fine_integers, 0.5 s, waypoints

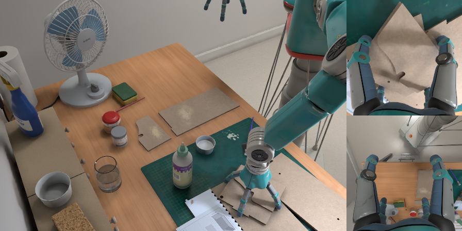R 354 7 1027, 0 0 -100, 0 100 0, 126, tips 0 -73 123, 72 0 123, 0 72 123, -72 0 123. L 164 615 767, -5 -1 -100, -36 -93 2, 126, tips 0 81 118, 82 0 118, 0 -80 119, -79 0 119. Camera 241 1199 1610, 19 -70 -69, -97 -25 -1
35354,694,102700,24,-31401,-9,12610,0,-7254,12322,7236,0,12329,0,7236,12329,-7236,0,12328,16401,61510,76670,30730,-5708,-737,12610,0,8107,11790,8187,0,11754,0,-7961,11897,-7911,0,11916

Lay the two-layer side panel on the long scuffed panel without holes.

35391,751,102690,24,-31405,-1,12610,0,-7253,12323,7235,0,12329,0,7235,12329,-7235,0,12329,16448,61513,76760,30755,-5651,-812,12610,0,7219,12145,6709,0,12347,0,-6842,12347,-6761,0,12363
